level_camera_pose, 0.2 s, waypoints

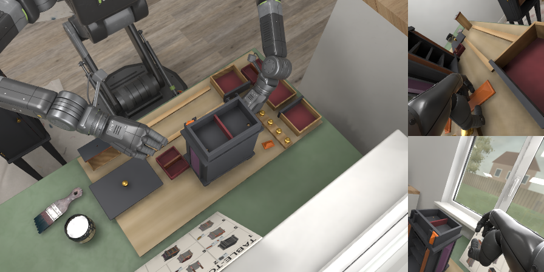R -97 799 360, 61 79 1, 70 -53 -47, 8, tips 17 29 106, 19 60 107, 6 44 68, -10 41 60, -20 38 55. L 151 1101 587, 9 98 -15, 84 1 54, 19, tips 17 -24 106, 17 -71 107, 6 -43 68, -9 -40 61, -21 -40 55. Base. Camera 1887, 1 90 43, 100 -1 0
R476700340561579501570447453008t500500500i500500500m500500500r500500500l500500500 L538775397509598485584501554019t500500500i500500500m500500500r500500500l500500500 B500500500

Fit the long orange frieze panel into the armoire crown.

Rt499500500i500499500r500500499l500501500 L538776397509598485584500554004t500497499i500504499m500500499r499500499
